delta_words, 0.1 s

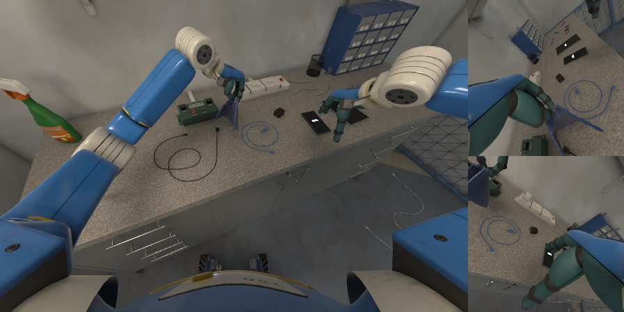R 281 350 380, 0 100 0, -1 0 100, 96, tips 15 -12 123, 21 106 124, 4 106 125. L 1 365 513, 4 100 3, -69 5 -72, 0, tips 16 -42 122, 23 -56 125, 3 -53 124. Base. Camera 1472, 0 80 60, 100 0 0

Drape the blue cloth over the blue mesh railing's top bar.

R right 1 near 1 tipaway 0 L right 1 up 1 near 1 tipaway 0t504470484i496524488m501509495 B489440457
